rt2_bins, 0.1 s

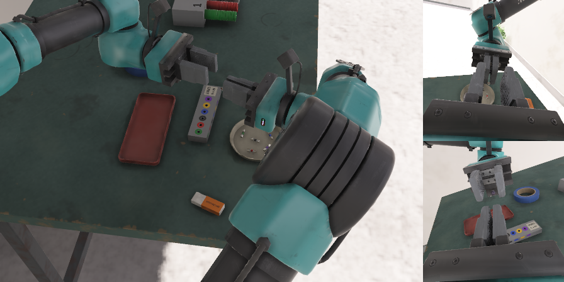R 699 -290 153, 32 95 2, 95 -32 -2, 4. L 713 -241 184, -30 -95 3, -96 30 0, 26. Camera 68 -380 804, 61 13 -78, 17 -99 -3

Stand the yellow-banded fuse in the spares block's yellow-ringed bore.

0 128 128 128 128 127 129 255 128 128 128 128 128 128 184
